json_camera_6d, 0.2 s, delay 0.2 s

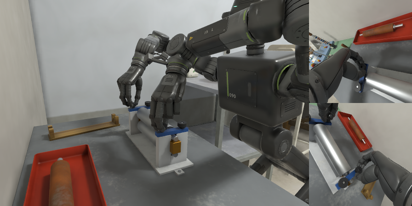R -82 -1 767, 1 96 26, -58 22 -78, 20, tips 16 29 124, 24 64 125, 6 64 124, -10 43 56, -22 42 51. L 22 58 554, 0 96 27, 44 -24 87, 20, tips 15 -29 124, 24 -64 125, 6 -64 125, -10 -42 56, -22 -41 51. Base. Camera 340, 0 -96 -27
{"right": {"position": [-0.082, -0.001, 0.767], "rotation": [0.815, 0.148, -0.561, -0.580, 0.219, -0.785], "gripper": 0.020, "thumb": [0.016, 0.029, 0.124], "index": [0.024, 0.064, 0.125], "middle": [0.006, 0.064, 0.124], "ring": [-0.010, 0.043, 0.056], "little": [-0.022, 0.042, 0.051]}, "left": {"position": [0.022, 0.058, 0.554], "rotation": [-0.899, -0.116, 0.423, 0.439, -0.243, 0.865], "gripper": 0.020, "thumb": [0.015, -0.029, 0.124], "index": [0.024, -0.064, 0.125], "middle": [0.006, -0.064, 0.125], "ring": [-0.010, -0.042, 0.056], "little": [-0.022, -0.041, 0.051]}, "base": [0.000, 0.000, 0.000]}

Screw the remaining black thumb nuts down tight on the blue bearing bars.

{"right": {"position": [-0.082, 0.000, 0.766], "rotation": [0.156, 0.266, -0.951, -0.988, 0.043, -0.150], "gripper": 0.005, "thumb": [0.017, 0.039, 0.122], "index": [0.023, 0.058, 0.123], "middle": [0.006, 0.060, 0.123], "ring": [-0.010, 0.043, 0.056], "little": [-0.022, 0.042, 0.051]}, "left": {"position": [0.022, 0.059, 0.554], "rotation": [-0.316, -0.255, 0.914, 0.949, -0.084, 0.304], "gripper": 0.005, "thumb": [0.016, -0.040, 0.121], "index": [0.023, -0.059, 0.123], "middle": [0.006, -0.059, 0.123], "ring": [-0.010, -0.041, 0.057], "little": [-0.021, -0.041, 0.051]}, "base": [0.000, 0.000, 0.000]}
